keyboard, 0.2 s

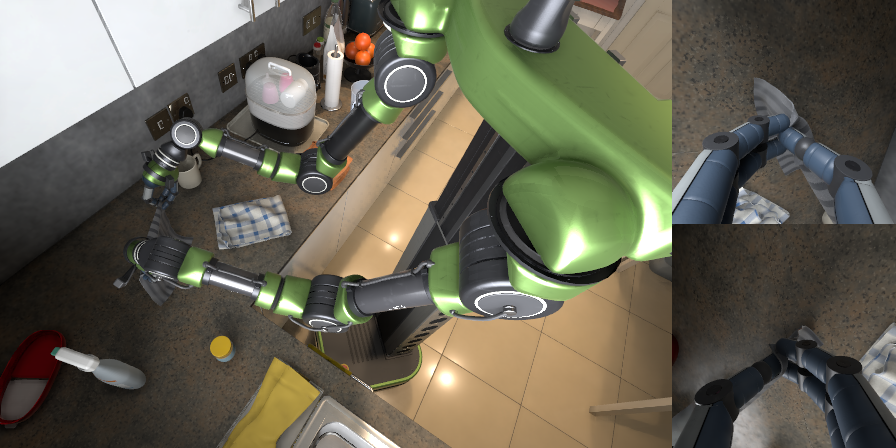R -429 815 565, -28 95 -15, 61 30 73, 0, tips 0 -5 145, 12 2 147, -12 2 147. L -412 835 362, -30 95 8, -82 -30 48, 0, tips 0 4 144, 12 -4 147, -12 -4 146. Base. Camera 1903, 7 84 54, 100 -9 0

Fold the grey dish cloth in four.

R> a14 f9 s1 j1 L> a15 f9 s1
